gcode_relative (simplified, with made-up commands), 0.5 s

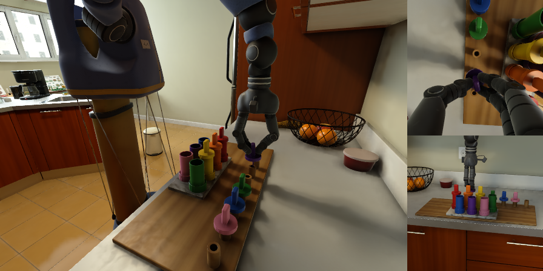R 685 -538 119, 1 0 -100, -95 30 -1, 6, tips 0 -15 176, 15 14 177, -15 14 178. Base. Camera 617 -1074 365, -15 92 -37, 99 15 -2

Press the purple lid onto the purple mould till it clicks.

G91 G1 X-68.2 Y5.7 Z84.3 A0.0 B0.0 C0.0 S0.0
M100 (thumb) 0.0 0.9 0.2
